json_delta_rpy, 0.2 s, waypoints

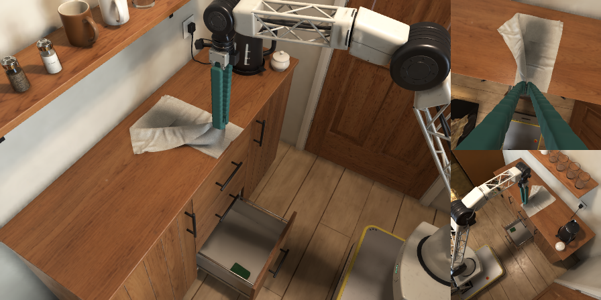R 985 135 887, 0 1 -100, 9 -100 -1, 2. Camera 513 942 1822, 31 -57 -76, -86 -51 3

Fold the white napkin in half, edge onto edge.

{"arm": {"position": {"x": -0.5, "y": -40.5, "z": -33.2}, "rotation": {"roll": -0.9, "pitch": 0.0, "yaw": 0.1}, "grip": 0.03}}
